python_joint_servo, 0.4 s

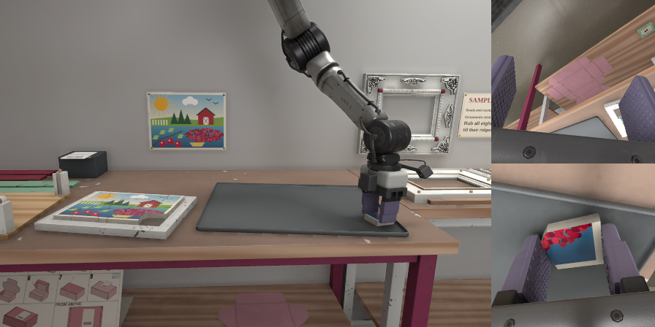R joints -47 4 -56 79 -45 -55 103, -182 16 27, 0 0 -100, 44 90 0, 48. L joints 48 -2 -61 69 40 -96 56, 525 -64 276, 0 0 -100, 0 -100 0, 94. Torso joints 677. Base. Camera 530 309 292, -68 -70 -21, -71 70 1
right.servo_j([-0.813, 0.073, -0.978, 1.371, -0.782, -0.959, 1.795])
right.gripper.move(0.048)
left.servo_j([0.836, -0.028, -1.065, 1.205, 0.700, -1.682, 0.983])
left.gripper.move(0.094)
torso.move(0.677)
base.move(0.000, 0.000, 0.000)

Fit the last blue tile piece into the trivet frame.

right.servo_j([-0.845, 0.167, -0.979, 1.606, -0.696, -1.063, 1.630])
right.gripper.move(0.046)
left.servo_j([0.837, -0.029, -1.065, 1.204, 0.700, -1.683, 0.983])
